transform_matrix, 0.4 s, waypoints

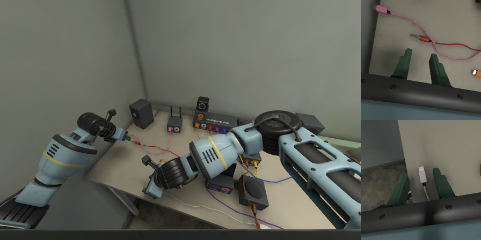R 325 132 64, 16 55 -82, 96 -29 0, 45. L 535 289 113, 45 -14 -88, -29 -96 1, 34. Base. Head 0 40. Camera 114 0 591, 76 0 -64, 0 -100 0
right matrix: 0.237 0.957 0.164 0.325 0.783 -0.289 0.551 0.132 0.575 -0.002 -0.818 0.064; gripper: 0.045
left matrix: 0.844 -0.290 0.452 0.535 -0.253 -0.957 -0.142 0.289 0.473 0.006 -0.881 0.113; gripper: 0.034
base: 0.000 0.000 0.000
head: 0.001 0.701

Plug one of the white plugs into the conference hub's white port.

right matrix: 0.240 0.957 0.164 0.325 0.783 -0.291 0.549 0.134 0.573 -0.004 -0.819 0.044; gripper: 0.027
left matrix: 0.844 -0.290 0.452 0.535 -0.252 -0.957 -0.142 0.290 0.473 0.006 -0.881 0.113
